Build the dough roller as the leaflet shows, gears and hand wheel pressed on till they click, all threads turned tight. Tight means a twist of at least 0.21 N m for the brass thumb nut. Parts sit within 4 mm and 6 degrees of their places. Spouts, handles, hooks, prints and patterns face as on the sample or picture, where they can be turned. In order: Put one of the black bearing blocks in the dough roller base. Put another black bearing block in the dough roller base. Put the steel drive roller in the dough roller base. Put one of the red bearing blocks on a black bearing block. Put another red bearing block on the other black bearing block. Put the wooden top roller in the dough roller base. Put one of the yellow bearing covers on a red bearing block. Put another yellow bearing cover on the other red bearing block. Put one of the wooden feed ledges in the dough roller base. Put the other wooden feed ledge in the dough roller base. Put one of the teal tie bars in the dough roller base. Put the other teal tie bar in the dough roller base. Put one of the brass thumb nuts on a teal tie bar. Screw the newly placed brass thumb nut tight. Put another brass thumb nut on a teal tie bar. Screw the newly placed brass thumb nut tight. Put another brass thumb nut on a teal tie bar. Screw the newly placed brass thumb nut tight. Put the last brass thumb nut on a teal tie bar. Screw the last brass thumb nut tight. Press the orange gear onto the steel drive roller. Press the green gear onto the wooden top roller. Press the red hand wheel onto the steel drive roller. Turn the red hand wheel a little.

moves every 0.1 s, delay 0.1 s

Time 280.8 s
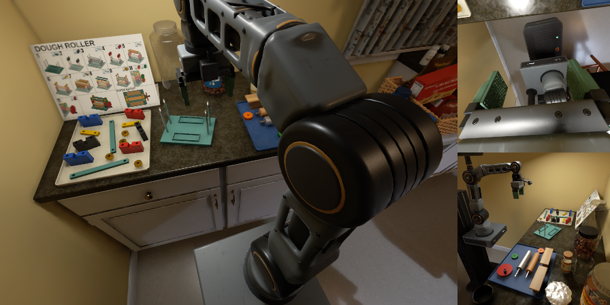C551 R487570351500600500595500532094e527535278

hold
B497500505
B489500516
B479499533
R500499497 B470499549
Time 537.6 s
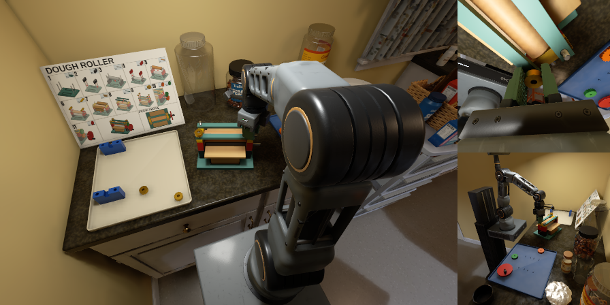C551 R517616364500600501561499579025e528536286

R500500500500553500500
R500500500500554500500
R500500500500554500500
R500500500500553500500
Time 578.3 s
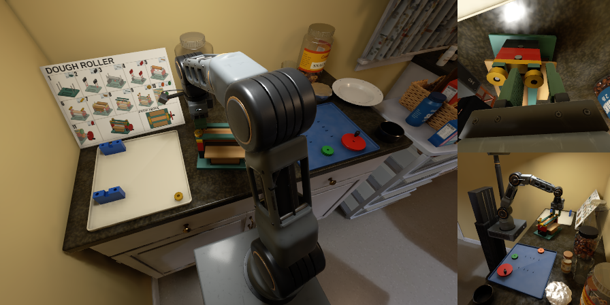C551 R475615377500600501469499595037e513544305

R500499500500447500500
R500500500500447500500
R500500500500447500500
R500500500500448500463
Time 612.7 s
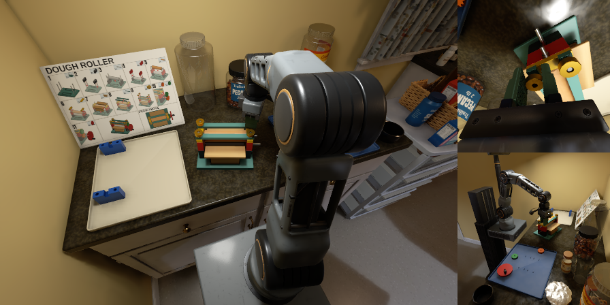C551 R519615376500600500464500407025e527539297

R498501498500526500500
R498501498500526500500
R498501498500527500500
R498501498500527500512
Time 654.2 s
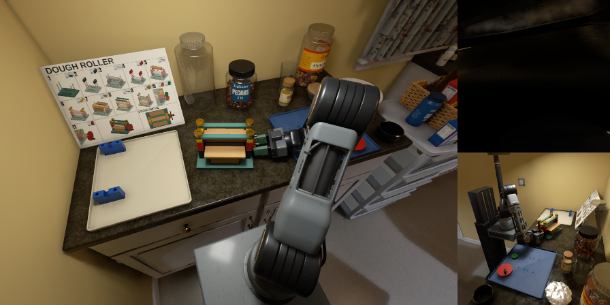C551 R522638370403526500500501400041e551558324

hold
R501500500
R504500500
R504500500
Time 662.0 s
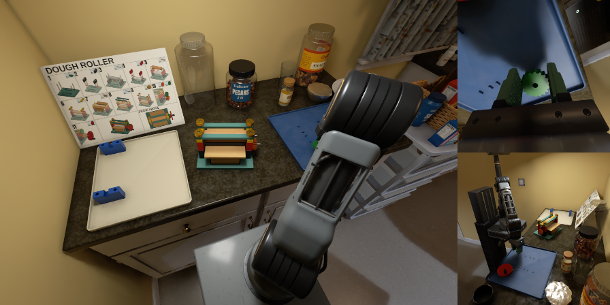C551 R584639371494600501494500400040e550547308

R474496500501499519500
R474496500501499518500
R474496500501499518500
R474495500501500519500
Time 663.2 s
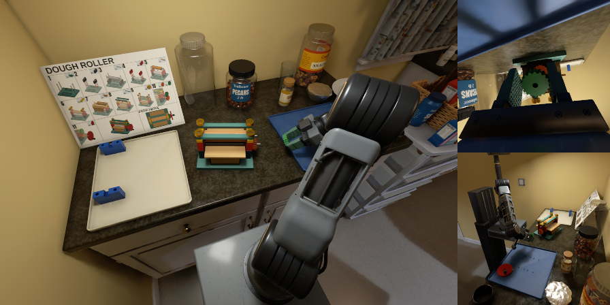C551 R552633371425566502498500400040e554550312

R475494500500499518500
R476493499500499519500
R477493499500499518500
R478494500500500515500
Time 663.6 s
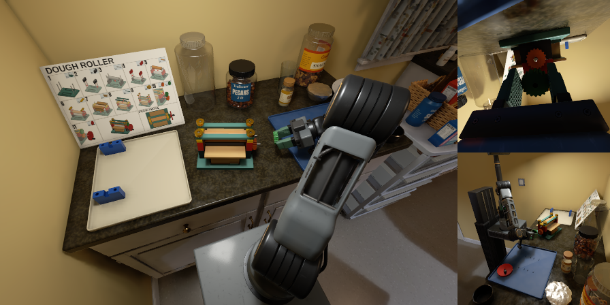C551 R541630371410543500500500400040e555553316

R478496500500500512500
R481498499500500507500
R485499500500499503500
R491499500
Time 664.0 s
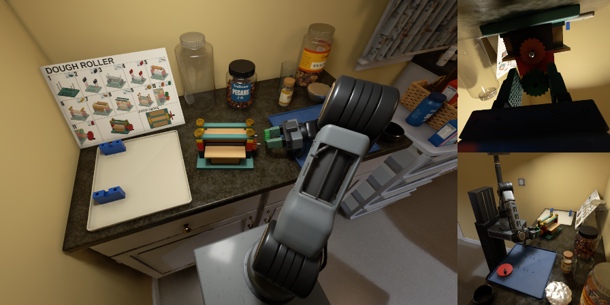C551 R532628370404526500500500400040e553554319

hold
hold
hold
R499500500
R497500500500501500500
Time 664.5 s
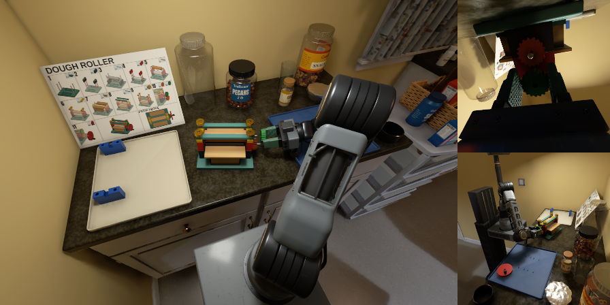C551 R530628370403526499501500400040e552554319

R495500500
R495500499
R495500499
R495500500
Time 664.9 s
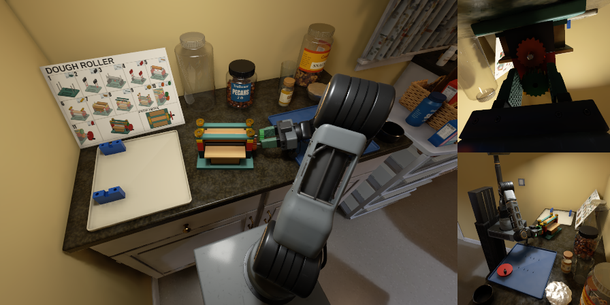C551 R528628370403526500500500400040e552553319

R494500500
R494500500
R495499500
R495500500
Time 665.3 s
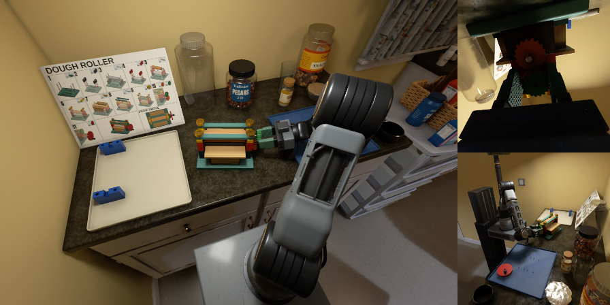C551 R526628370403526500500500400040e550553319

R494500500
R494500500
R495500500
R495500500
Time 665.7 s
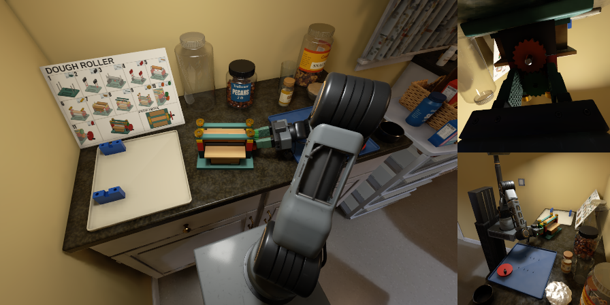C551 R523628370403525500500500400040e549553319

R496500500
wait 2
R496500500
R495500500
R494500500
R493500500
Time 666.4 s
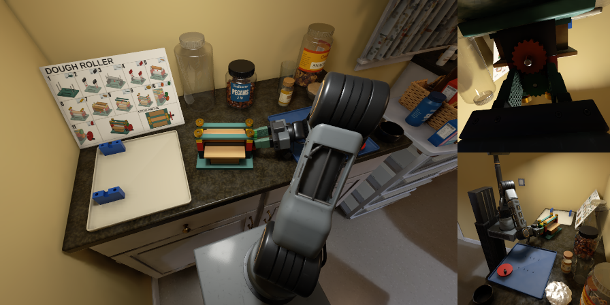C551 R522628370403525500500500400040e548552318

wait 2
R491501500
hold
R490501500
R489502500
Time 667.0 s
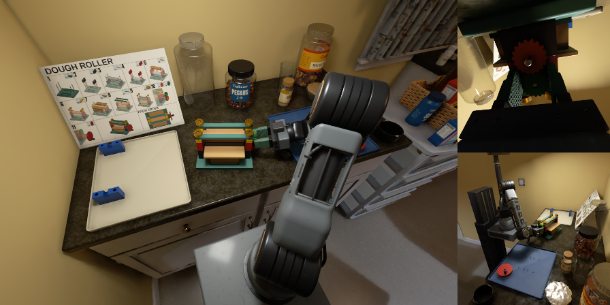C551 R521628370403525500500500400040e548552319

hold
hold
R493501500
R497501500
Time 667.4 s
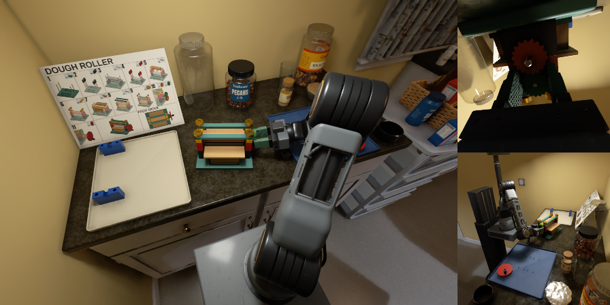C551 R521628370403525500500500400040e548553319

R501500500500500499500
R504500500
hold
R503500500
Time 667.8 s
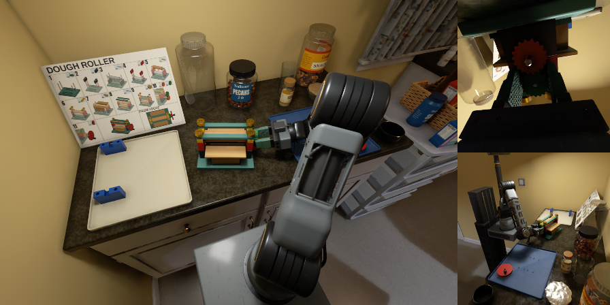C551 R523628370403525500500500400040e549552318

hold
hold
R501500500500500500513
hold
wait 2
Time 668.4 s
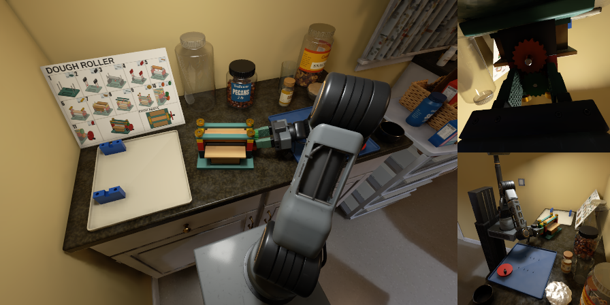C551 R523628370403525500500500400040e550553319

R501500500
hold
hold
hold
R508498500
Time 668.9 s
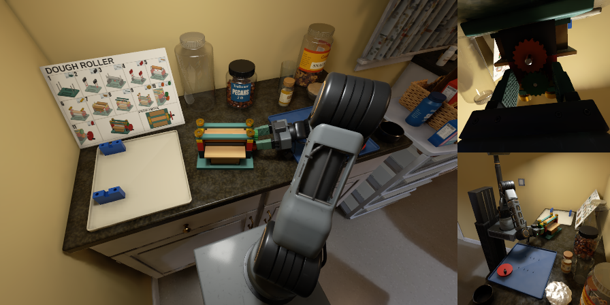C551 R523628370403526500500500400053e549553319

R516496500500500499500
R525494500500498496500
R530492501500495493500
R532492502500492489500
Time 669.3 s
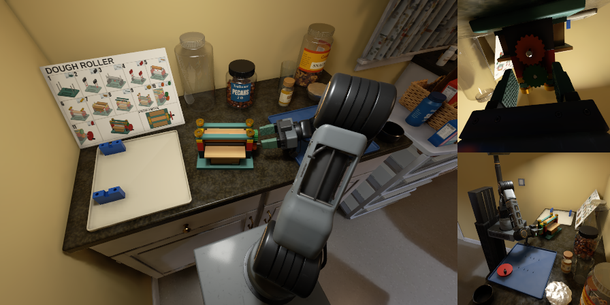C551 R530626370404528499501500400053e552553318

R532493503501490486540
R531496503502490484500
R531500503502490484500
R532502503503490485500
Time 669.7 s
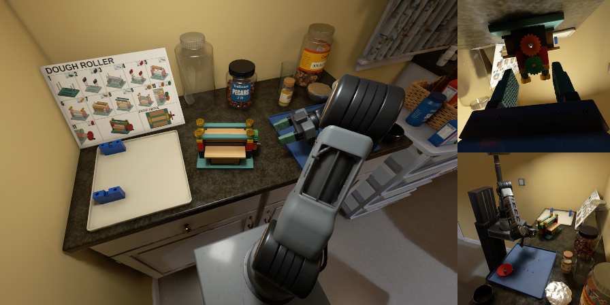C551 R544623371412546488514500401053e554553317

R532503503504490485500
R532503503504489485500
R532502503504489485500
R532502504505490485500
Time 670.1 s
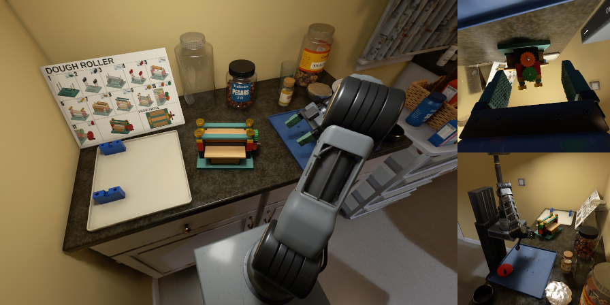C551 R558624373428565478529500404084e556555318

R532502504506490485500
R532502504507490485500
R533502504507490486500
R533502505507490486500
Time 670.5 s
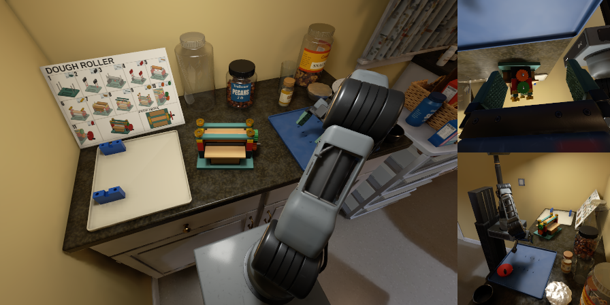C551 R572625374448581475543500410093e557556319

R532502505508489486500
R532502505509489487500
R533501505509490487500
R533501506509490487500
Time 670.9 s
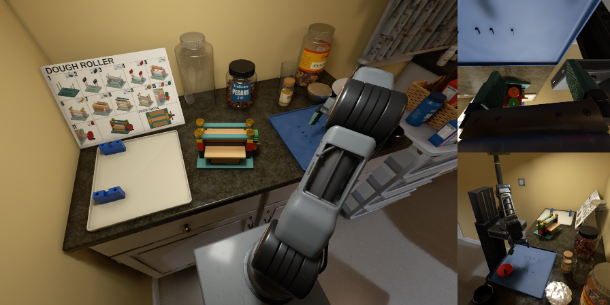C551 R586626377469593479557501418093e558556318

R532501506510490488500
R532500506511490488500
R532500506511490488500
R532500507511490489500
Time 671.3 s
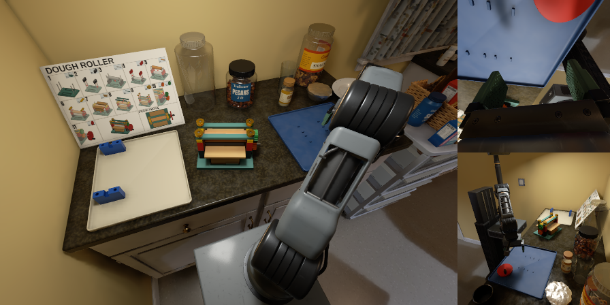C551 R600626379489599490569501427093e560556317

R532501507512490489500
R532503507512490490500
R531505506512490491500
R527509506511491492500
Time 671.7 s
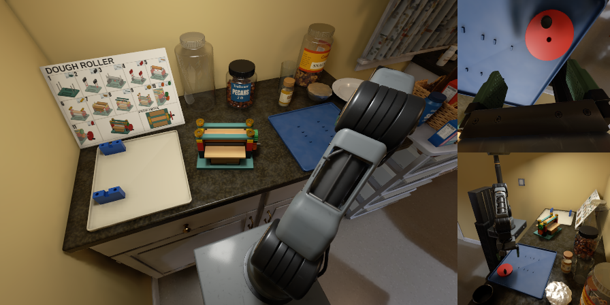C551 R614627382505600507579500439093e562555315

R523513505510493493500
R514515503507496495500
R506514502503498498500
R501508501
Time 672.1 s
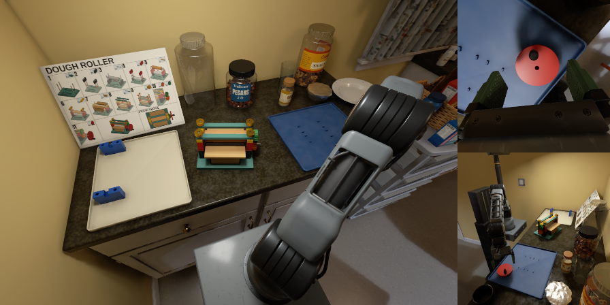C551 R624632384513597521585500448093e565556313

R500503500
hold
hold
R500501500500502500500
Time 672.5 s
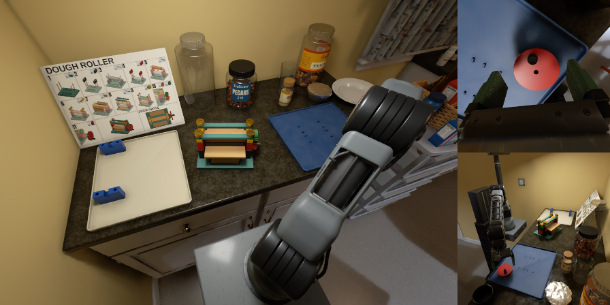C551 R624634384513597522586500448093e565557314

R500503500500504500500
R501506499500507500500
R501510499500508500500
R500517500500506500500
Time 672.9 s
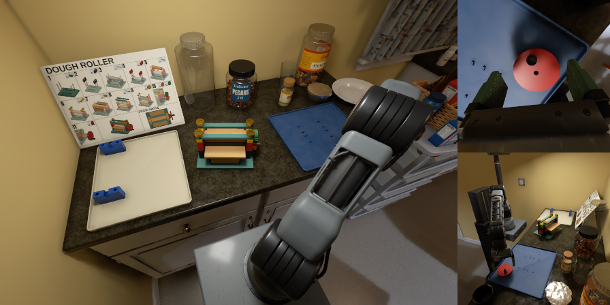C551 R624635384514597521582500443093e566557314

R500522500
R500520500
R500514500
R500507500
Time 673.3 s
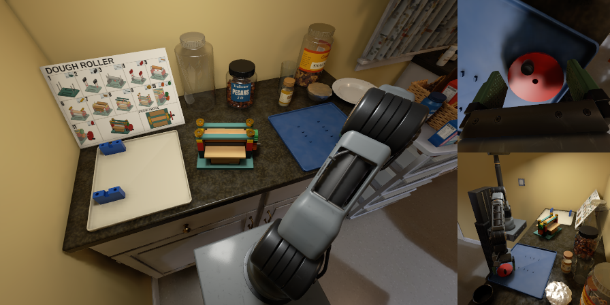C551 R624643384515597520579500439093e567560316

hold
hold
R500500500500500499460
R500500500500500499460
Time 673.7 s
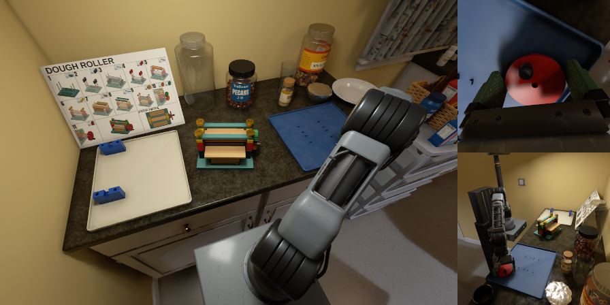C551 R625645384516597521579500439093e567560317

R500499500500500500460
R500499500
hold
R500500500500500500460
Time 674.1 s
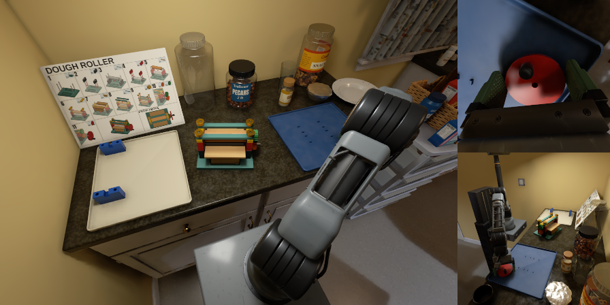C551 R625645384516597521579500439087e567560317

R500500500500500500490
R500500500500500500490
R500500500500500500490
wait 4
R498493500
R496485500499500502500
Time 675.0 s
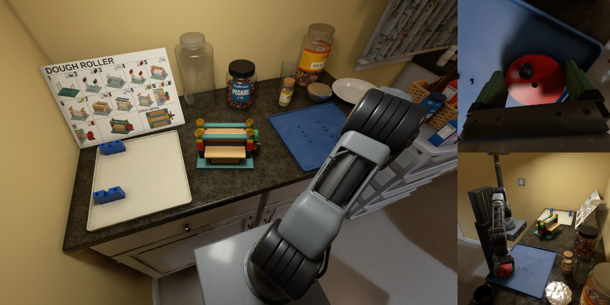C551 R624644384516597521579500439087e567560316

R487482498497502506500
R479483496495503510500
R471485495494504514500
R466486494493505516500
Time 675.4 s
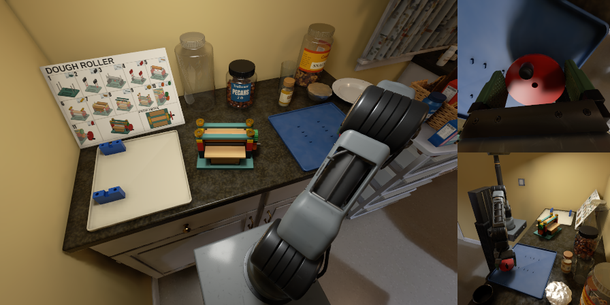C551 R618638383506599515577505436087e565558315

R464488494492505517500
R464489494493505518500
R464491494494505518500
R464494494494505518500
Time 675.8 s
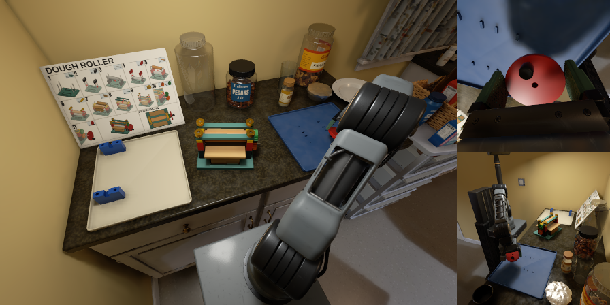C551 R603633380482598506569517430087e563556315

R464496494494505518500
R464498495494505518500
R464498495495506519500
R464499495496506519500
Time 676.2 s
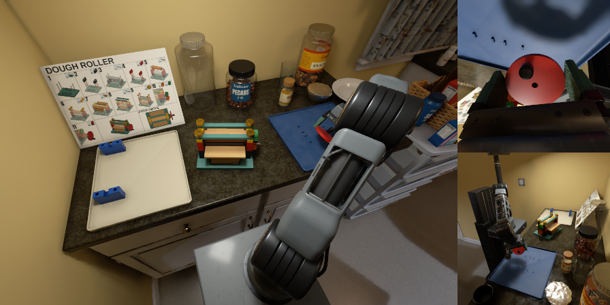C551 R587631378458591500558527423087e561555315

R465498495496505519500
R465498495496505519500
R465498495497505519500
R465498495498505518500
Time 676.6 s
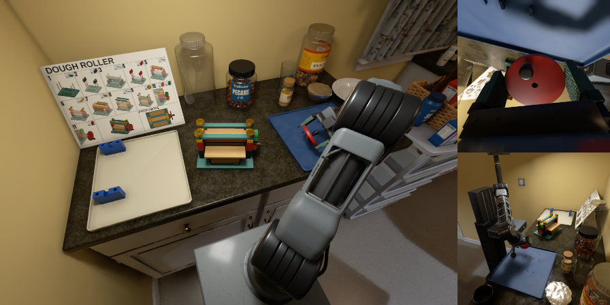C551 R572631376434575499543536417087e561555315

R465500496498505518500
R465503496498505519500
R466507496499506519500
R467509496499506519500
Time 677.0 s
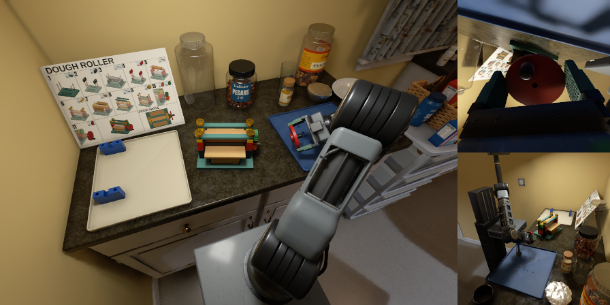C551 R557631374416555503525543414087e560555316

R467511496500505518500
R468511496500505517500
R471510497500504515500
R475507498501503511500
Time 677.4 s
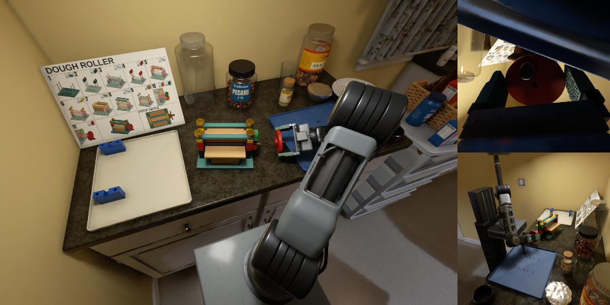C551 R542636372405531510506547412087e560558319

R479504498501502506500
R483502499500501503500
R491500500
hold
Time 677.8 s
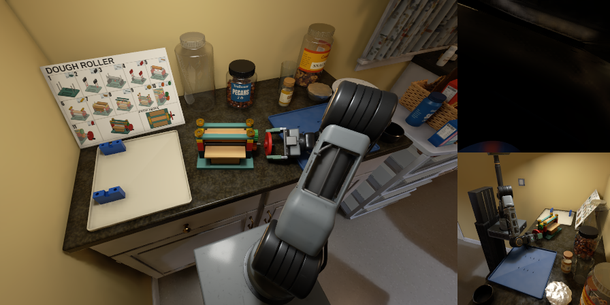C551 R534638372403522512500548412087e558559322

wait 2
R500500500
R498500500
R496500499
R495499499
